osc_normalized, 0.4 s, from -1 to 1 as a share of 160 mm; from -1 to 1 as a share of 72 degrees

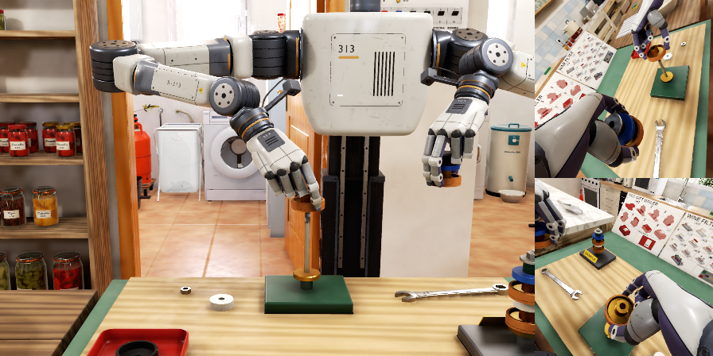R 442 -134 196, -17 38 -91, 91 41 0, 34, tips 16 12 124, 16 78 125, 6 45 63, -10 43 56, -22 42 51. L 408 106 235, 0 0 -100, -76 66 0, 51, tips 15 -13 124, 24 -79 126, 6 -79 126, -10 -43 56, -22 -42 51. Base. Camera 1378 -158 423, -98 -5 -20, -5 100 0

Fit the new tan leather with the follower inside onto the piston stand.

[-0.002, 0.001, -0.055, 0.000, 0.000, 0.000, 0.60, 0.000, 0.000, 0.000, 0.000, 0.000, 0.000, 0.000, 0.000, 0.000, 0.000, 0.000, 0.000, 0.000, 0.000, 0.000, 0.000, 0.000, 0.000, 0.000, 0.000, 0.000, 0.24, 0.000, 0.000, 0.000, 0.000, 0.000, 0.000, 0.000, 0.000, 0.000, 0.000, 0.000, 0.000, 0.000, 0.000, 0.000, 0.000, 0.000, 0.000]
